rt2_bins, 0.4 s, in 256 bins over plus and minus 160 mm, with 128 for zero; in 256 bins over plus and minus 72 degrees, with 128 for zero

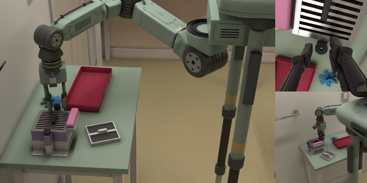R 713 71 839, 0 0 -100, 97 24 0, 32. Base. Camera 328 1284 1690, 8 -84 -54, -100 -9 0

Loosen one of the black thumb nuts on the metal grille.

0 127 129 128 128 128 86 221 128 128 128
